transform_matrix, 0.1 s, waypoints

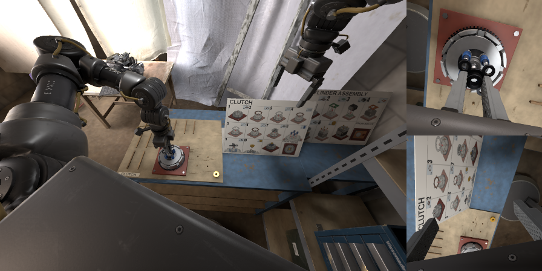R 591 -66 402, 0 0 -100, -71 -70 0, 110. L 368 323 138, 0 0 -100, 94 35 0, 22. Base. Head 24 52. Camera 119 31 671, 56 25 -79, 41 -91 0
right matrix: 0.704 -0.710 -0.001 0.591 -0.710 -0.704 0.001 -0.066 -0.001 0.000 -1.000 0.402; gripper: 0.110
left matrix: -0.346 0.938 0.001 0.368 0.938 0.346 0.005 0.323 0.004 0.003 -1.000 0.138; gripper: 0.022
base: 0.000 0.000 0.000
head: 0.418 0.907

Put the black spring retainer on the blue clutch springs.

right matrix: 0.711 -0.704 0.000 0.591 -0.704 -0.711 0.003 -0.067 -0.002 -0.002 -1.000 0.403
left matrix: -0.346 0.938 0.001 0.367 0.938 0.346 0.005 0.322 0.004 0.003 -1.000 0.135; gripper: 0.000
base: 0.000 0.000 0.001
head: 0.414 0.908
